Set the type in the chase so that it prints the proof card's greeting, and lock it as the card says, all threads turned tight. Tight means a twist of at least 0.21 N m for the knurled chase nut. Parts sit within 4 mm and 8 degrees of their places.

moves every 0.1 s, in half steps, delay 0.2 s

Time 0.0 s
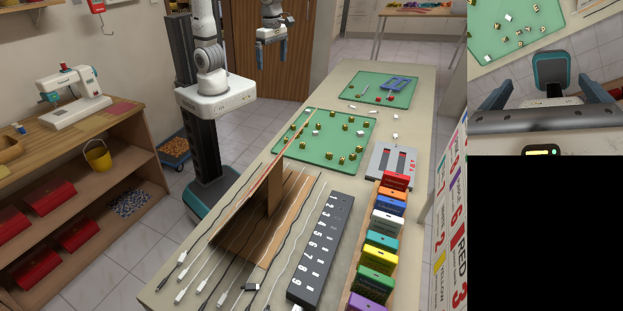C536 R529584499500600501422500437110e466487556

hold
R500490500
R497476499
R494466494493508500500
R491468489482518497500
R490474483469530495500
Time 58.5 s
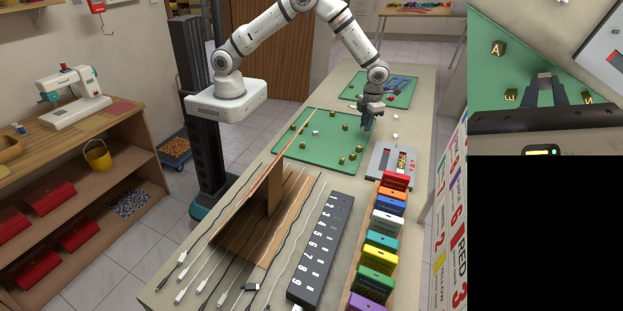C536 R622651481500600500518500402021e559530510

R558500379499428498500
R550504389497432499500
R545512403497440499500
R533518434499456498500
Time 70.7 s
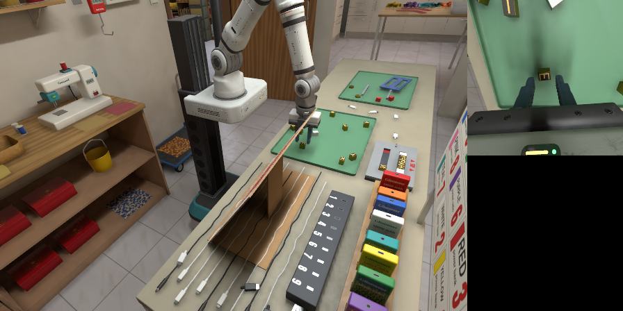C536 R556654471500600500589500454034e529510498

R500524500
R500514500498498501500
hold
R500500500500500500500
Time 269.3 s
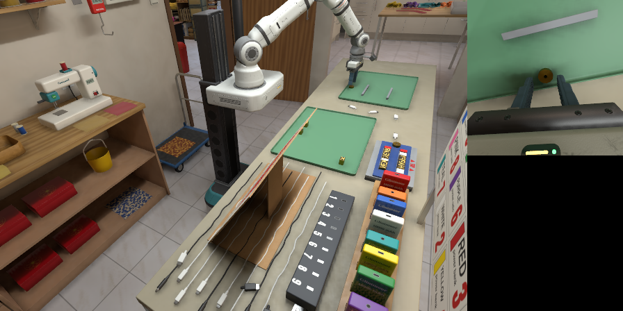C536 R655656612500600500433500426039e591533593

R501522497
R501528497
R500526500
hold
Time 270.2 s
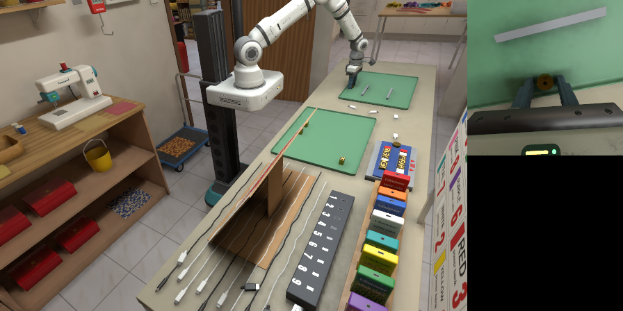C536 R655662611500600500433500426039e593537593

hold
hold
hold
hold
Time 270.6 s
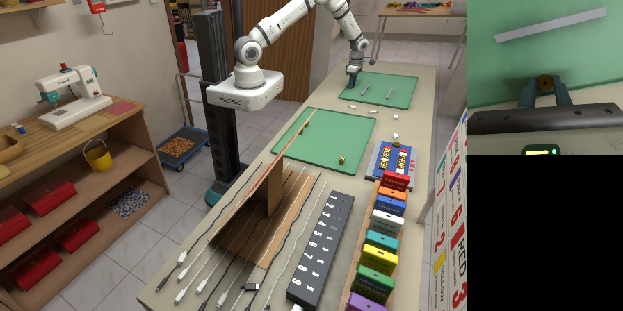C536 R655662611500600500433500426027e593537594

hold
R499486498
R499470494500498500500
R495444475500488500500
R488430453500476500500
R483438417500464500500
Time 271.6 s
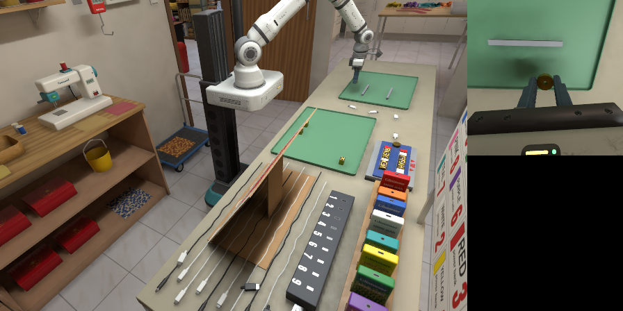C536 R652648592500600501457501410027e586524583

R472500370497450499500
R472500368498450501500
R472500368498450501500
R472500370498450501500
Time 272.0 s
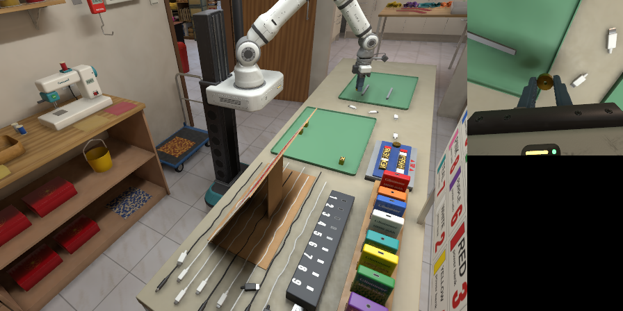C536 R646647566500600500491500400027e584520569

R472498370498450501500
R472498370498450501500
R472500368500450500500
R472500368500450500500
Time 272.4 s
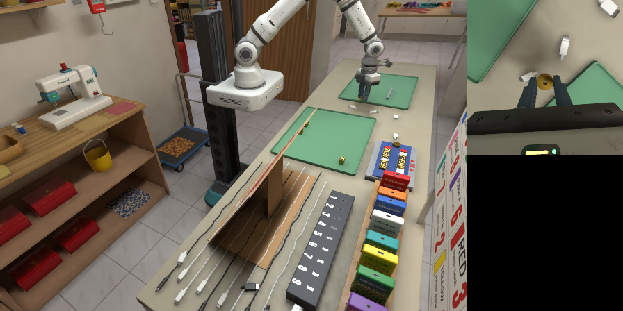C536 R641647539500600500526500404027e581519555

R471500369497450499500
R472500370497450499500
R472498370498450501500
R472498370498450501500
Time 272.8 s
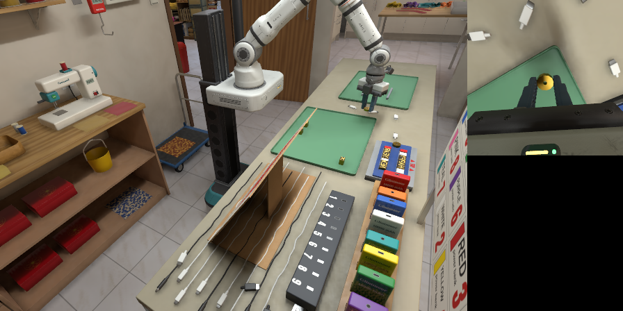C536 R635647512500600500558500419027e578520540

R472500370498448501500
R472498370497448499500
R471500369500450500500
R472498370500450500500
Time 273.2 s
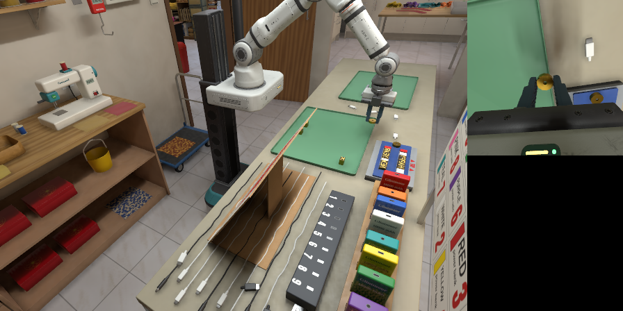C536 R630647485500600500583501445027e574524526

R472500370498450501500
R472498370497450499500
R470500371497450499500
R472500370500450500500
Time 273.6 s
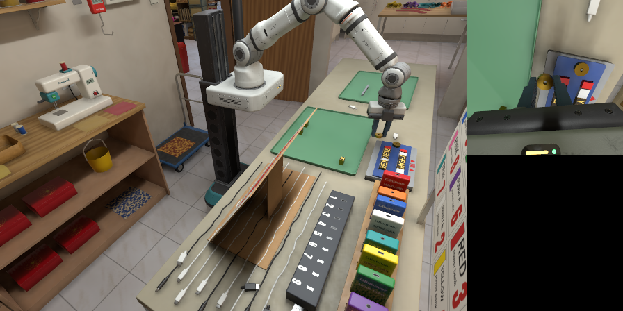C536 R624647458499600500597501477027e571533512

R473500372500450500500
R473502381498454501500
R476506398497460499500
R483510429497472499500
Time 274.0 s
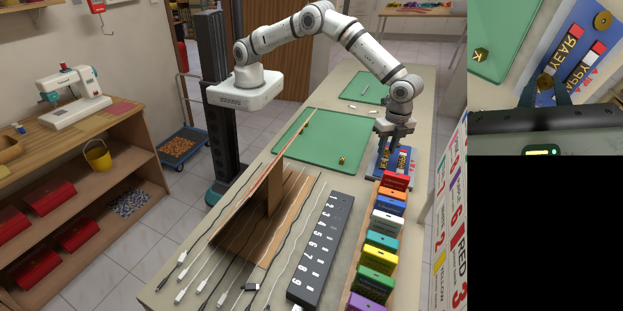C536 R619647432500600501599500513027e567546499

R491512457500482500500
R496506481
hold
R500498500
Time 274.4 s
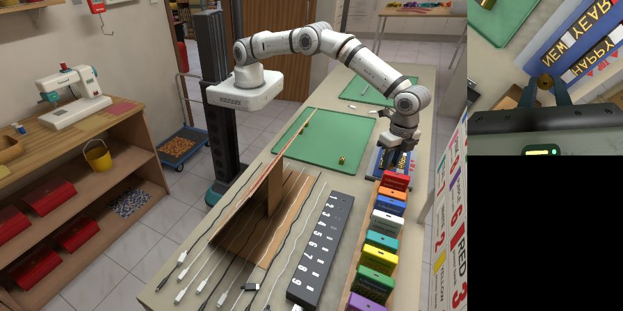C536 R616649418500600500595500531027e565561491

hold
hold
R501508495
R503516489
R504522488500498500500
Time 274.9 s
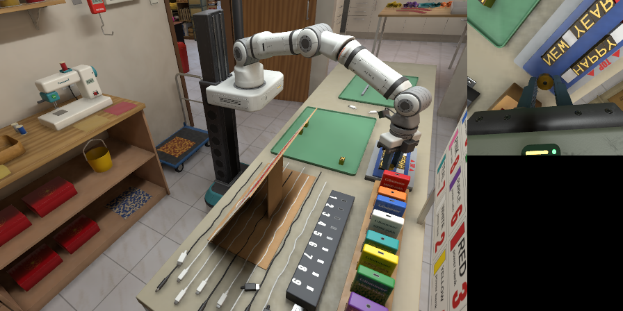C536 R616650418500600500595500531027e565562490

R504520491
R502516496
R501512497
R500510500
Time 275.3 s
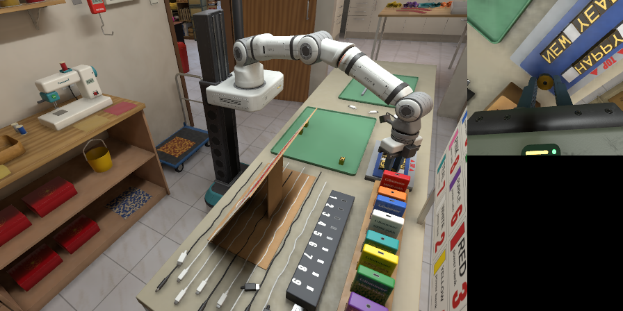C536 R617653416500600500595500532027e565569489

R498508501
R498506501
R498504501500508500500
R498504501500550500500
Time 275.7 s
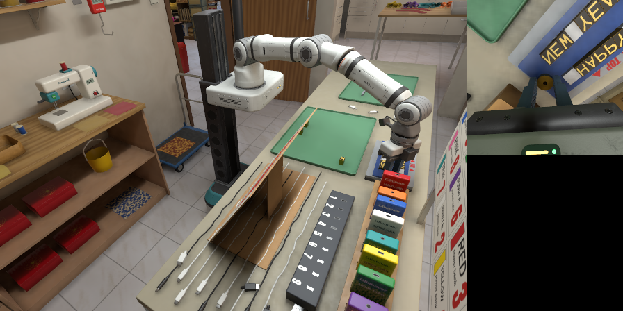C536 R617656416500600500595500532026e566571489

R498504501500594500500
R498504501500618500500
R498504501500624500500
R498504501500626500500
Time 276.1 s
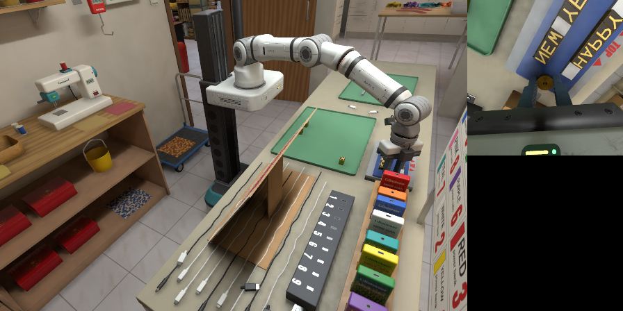C536 R617656416500600500600500500026e566571489

R498504501500626500500
R498504501502626499500
R498504501502626499500
R498504501500624500500
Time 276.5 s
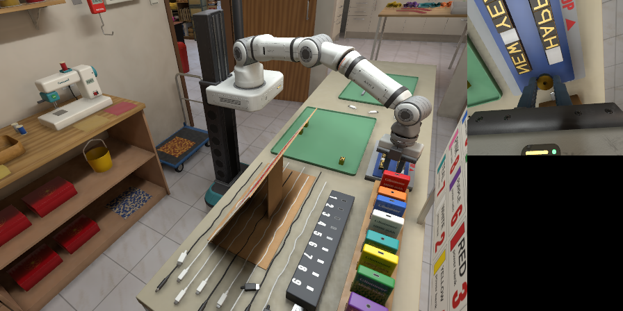C536 R617656416500600500564500423026e566571489

R499504503500624500500
R499504503500624500500
R498504501500626500500
R498504501502626499500
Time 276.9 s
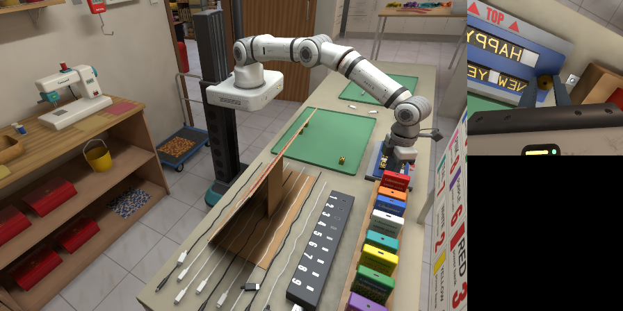C536 R617656416500600500482500402025e566571489

R498504501501626497500
R498504501499624498500
R498504501500624500500
R498502501502626499500
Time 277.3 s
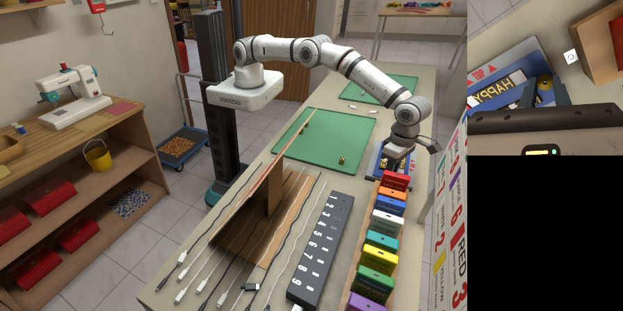C536 R617656416500600500413500451025e566571489

R498502501502626499500
R498502501502624499500
R498502501499624498500
R498502501499626498500
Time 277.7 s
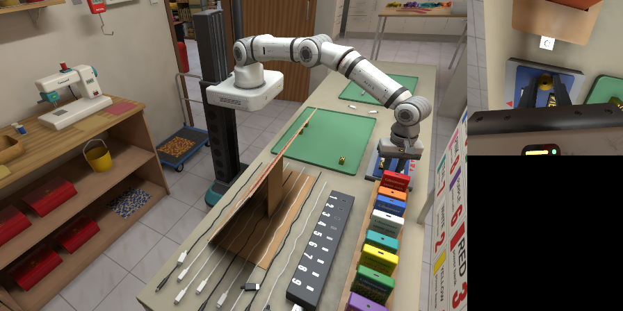C536 R617656416500600500407500536025e566571489

R498502501502626499500
R498502501502624499500
R498502501500624500500
R498502501500626500500
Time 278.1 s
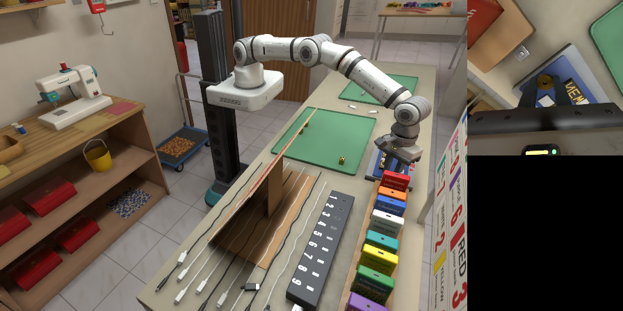C536 R617656416500600500468500595025e566571489

R498502501500618500500
R499502503500576500500
R499502503500530500500
hold
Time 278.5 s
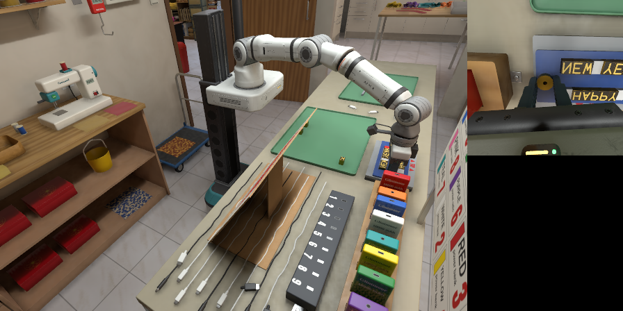C536 R617656416500600500551500586025e566571489

hold
R499502503500500500510
R499502503500500500506
hold
hold
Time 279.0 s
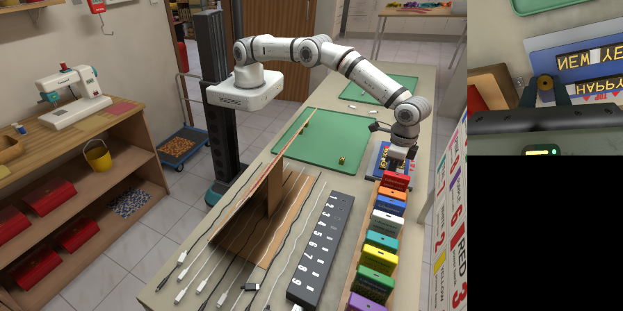C536 R617656416500600500562500578025e566571489

R500498500500492500500
R500500500500454500500
R500500500500410500500
R498500501500386500500
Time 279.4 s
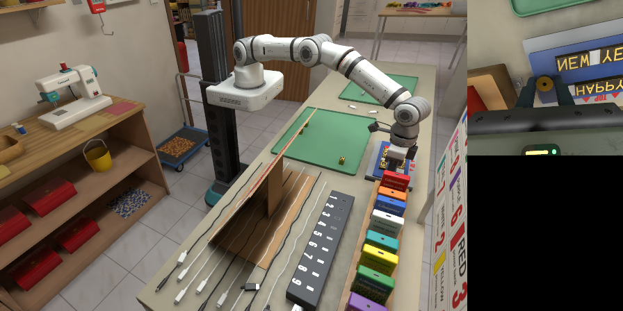C536 R617656416500600500561500580031e566570489

R497498499500382500500
R499498498500382500500
R500500500501380502500
R501502502501380502500
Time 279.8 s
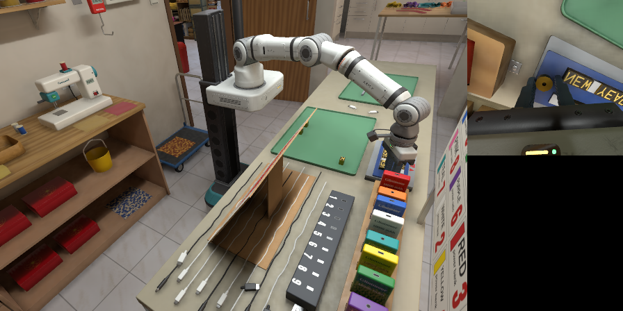C536 R617656416500600500494500600031e565570489

R501500502500380500500
R498498501500382500500
R498498501500382500500
R500500500500380500500
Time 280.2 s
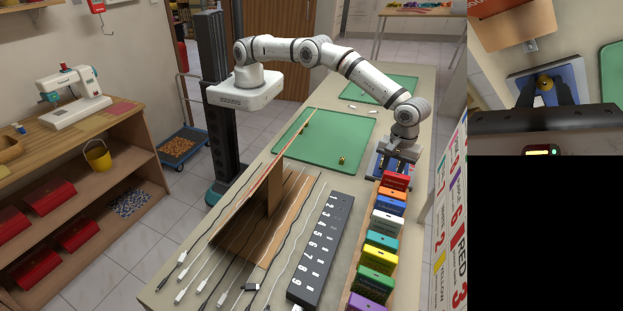C536 R617657416500600500421500561031e566571489

R500500500500380500500
R500500500498380501500
R500500500498382501500
R500500500499382503500
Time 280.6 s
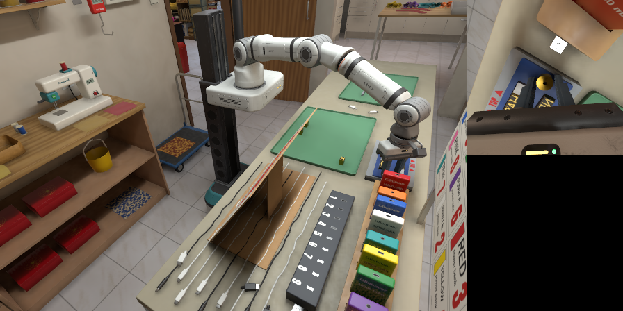C536 R617657416500600500402501481031e565571489

R500500500501380502500
R500498500501380502500
R498498501500382500500
R498500501500382500500
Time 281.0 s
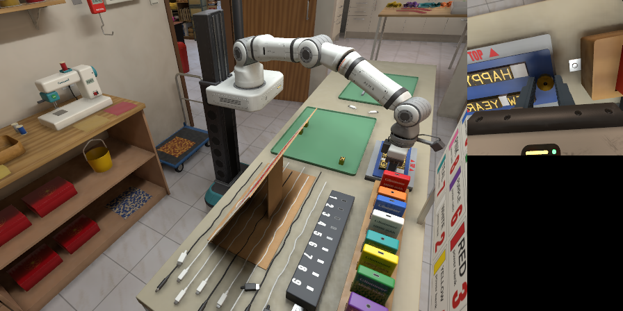C536 R617657416500600500449500414031e566571489

R498500501500380500500
R500500500500380500500
R500498500500380500500
R500500500498382501500
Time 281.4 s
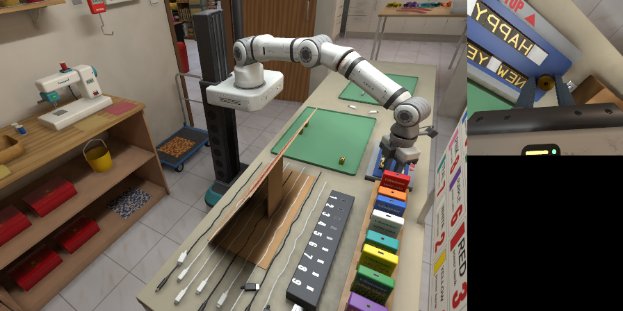C536 R617657416500600500530500405031e566571489

R500500500498382501500
R500500500500380500500
R500498500500388500486
R499500498500428500500
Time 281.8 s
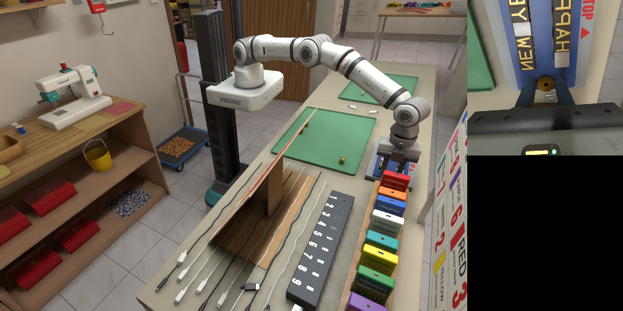C536 R617657416500600500591500459031e566570489

hold
R498500501500496500500
R498500501500508500500
R498500501500546500500
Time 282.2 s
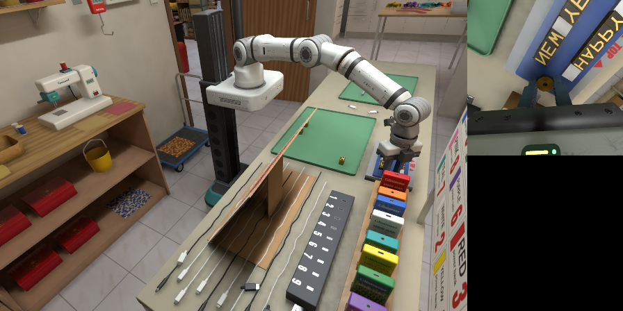C536 R617657416500600500599500511026e566571489

R498500501500590500500
R498500501500614500500
R498500501500620500500
R498500501500622500500
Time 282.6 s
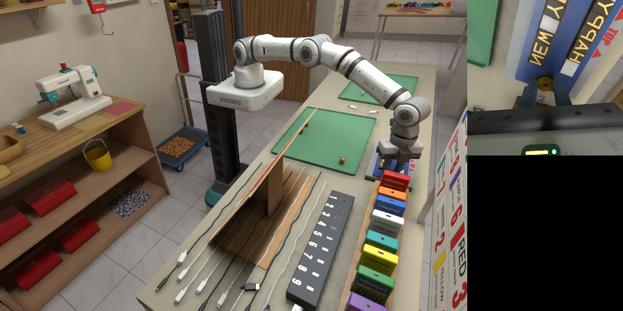C536 R617657416500600500598500481025e566571489

R498500501500622500500
R498500501499620498500
R498500501499620498500
R497500502500620500500
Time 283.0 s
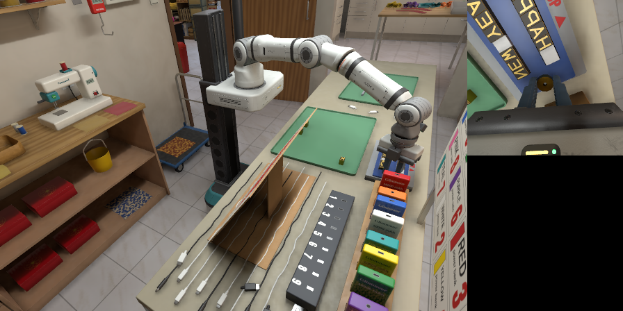C536 R617657416499600500551500414025e566571489

R497500502502622499500
R497500502502622499500
R497500502502620499500
R498500504500620500500
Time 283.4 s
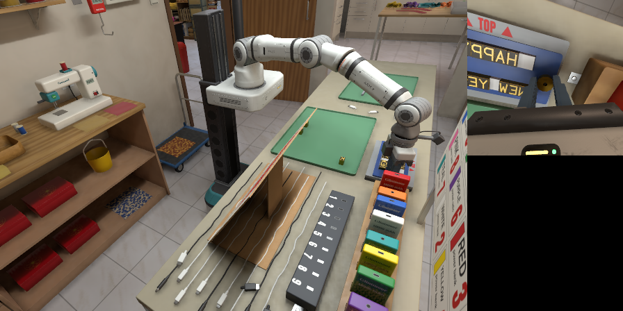C536 R617657416500600500469500405025e566571489

R498500504502620499500
R498500504502622499500
R498500504502622499500
R498500504502620499500
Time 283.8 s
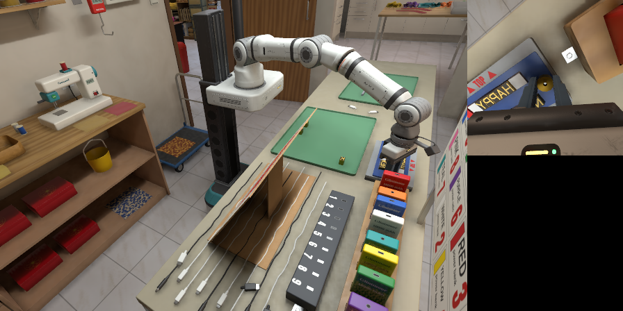C536 R617657415500600500409500460025e566571489

R499500503502620499500
R499500503501620497500
R499500503499620498500
R499500503500620500500
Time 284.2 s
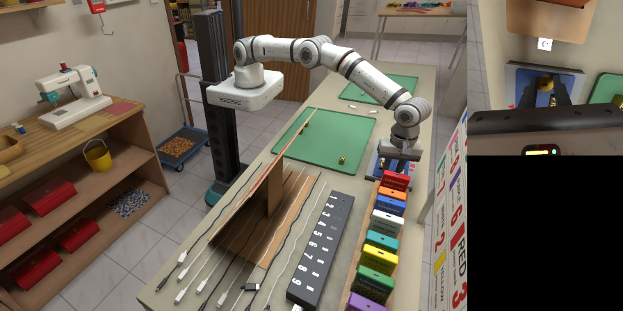C536 R617657415500600500409500542025e566572489

R499500503502622499500
R499500503499622498500
R499500503499620498500
R499500503500618500500
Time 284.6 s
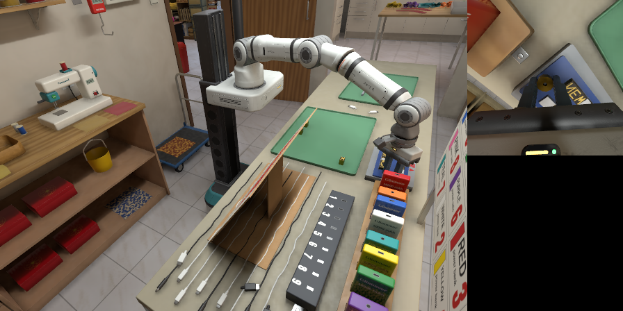C536 R617657416500600500471500596025e566571489

R501500502502612499500
R501500502500572500500
R501500502500530500500
hold
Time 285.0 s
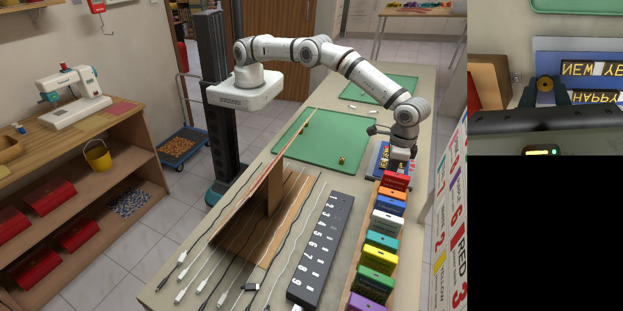C536 R617657416500600500551500586025e566571489

hold
R500500500500498500510
R500500500500498500506
hold
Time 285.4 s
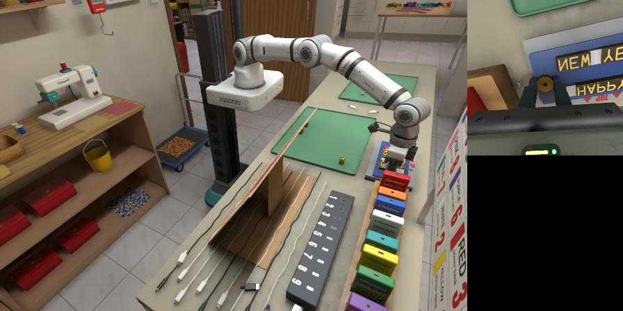C536 R617657416500600500562500578025e566571489

hold
R498498501500492500500
R498498501500454500500
R500498500500410500500
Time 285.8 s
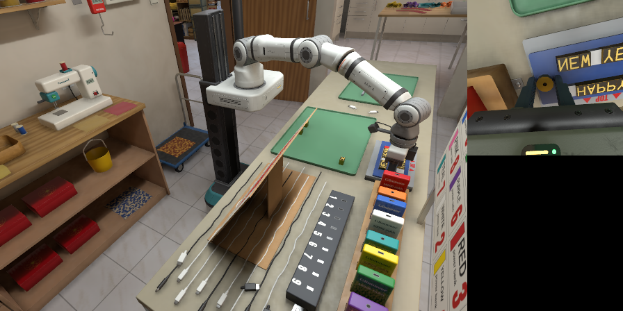C536 R617657416500600500562500579031e566571489

R500500500500386500500
R500500500500382500500
R500498500500382500500
R500498500500380500500
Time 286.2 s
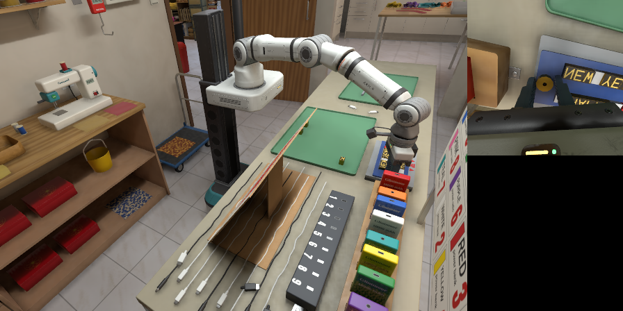C536 R617657416500600500514500599031e566571489

R500500500501380502500
R500500500501380502500
R500500500500382500500
R498498501500382500500
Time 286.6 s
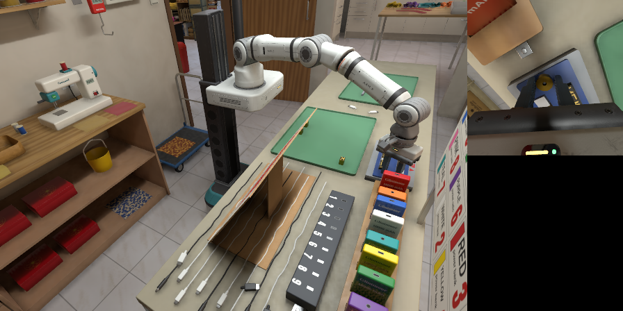C536 R617657416500600500436500576031e566571489

R498498501500380500500
R500500500500380500500
R500500500500382500500
R498498501499382503500
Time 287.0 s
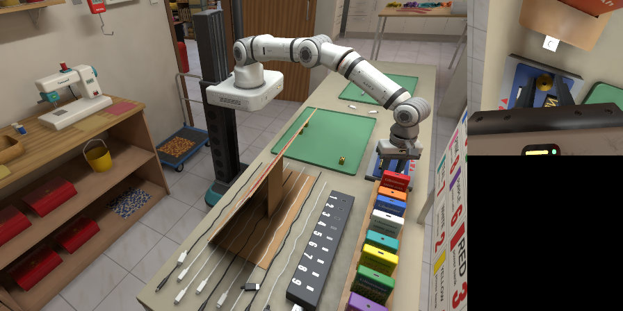C536 R617657416500600500400500502031e565571489

R498498501499380503500
R501500502500380500500
R500500500500380500500
R500498500500382500500
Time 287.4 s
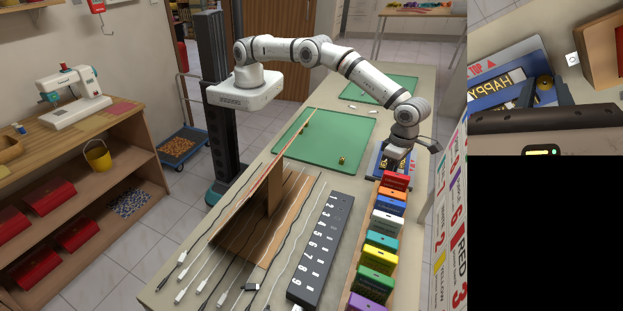C536 R617657416500600500432500427031e566571489

R500498500500382500500
R500500500500380500500
R498500501498380501500
R498500501498380501500
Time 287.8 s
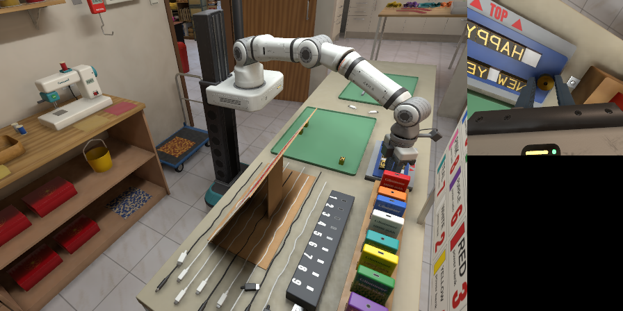C536 R617657416500600500509500400031e566571489

R500498500498382501500
R500500500500382500500
R500500500500380500500
R500500500500388500486
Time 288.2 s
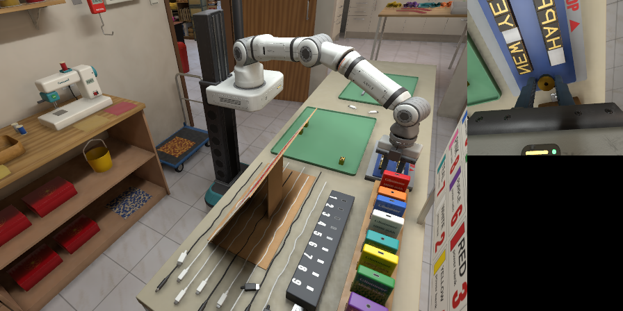C536 R617657416500600500581500441031e566570489

R500498500500428500500
R500498500500472500500
hold
R500498500500508500500
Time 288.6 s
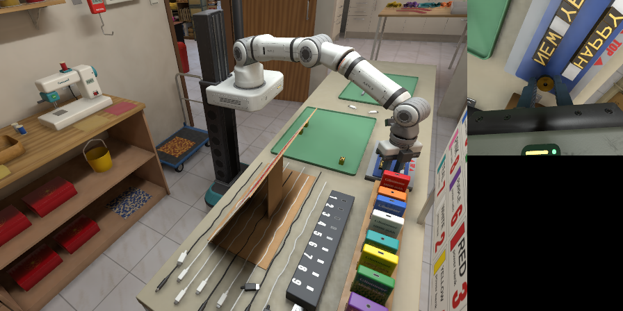C536 R617657416500600500600500509026e566571489

R500498500500546500500
R500498500500590500500
R497498499500614500500
R497498499500618500490
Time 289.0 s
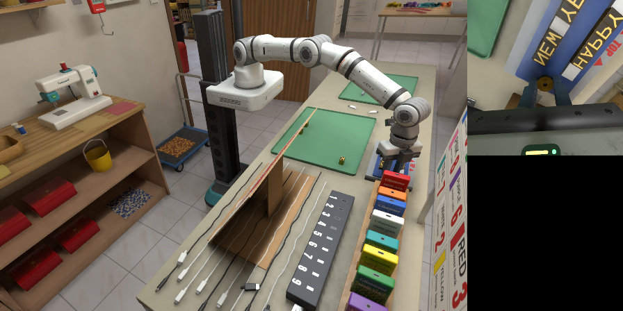C536 R617657416500600500600500499025e566571489

R497498499500620500500
R497498499500620500500
R496498500500620500500
R496498500500620500500
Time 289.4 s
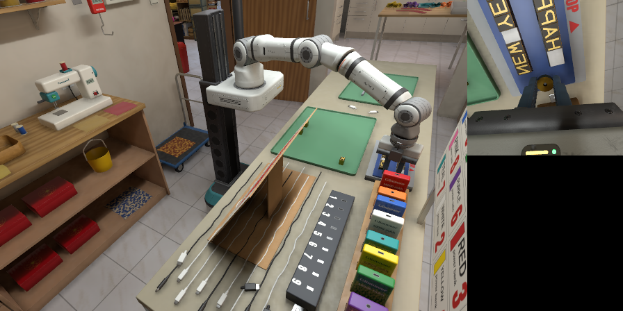C536 R617657416500600500568500426025e566571489

R497498502500620500500
R497498502500620500500
R497498502500618500500
R497498502500618500500
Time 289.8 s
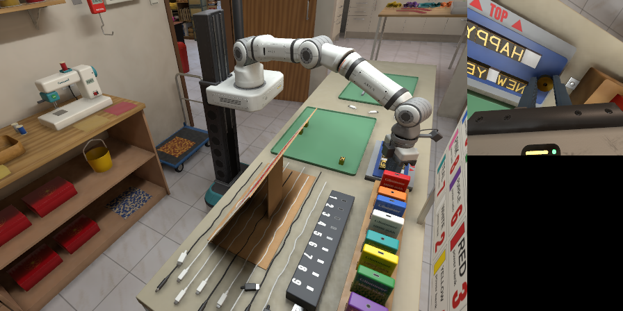C536 R617657416500600500489500401025e566572489

R498498504500620500500
R498498504499620498500
R498498504499620498500
R498498504502620499500
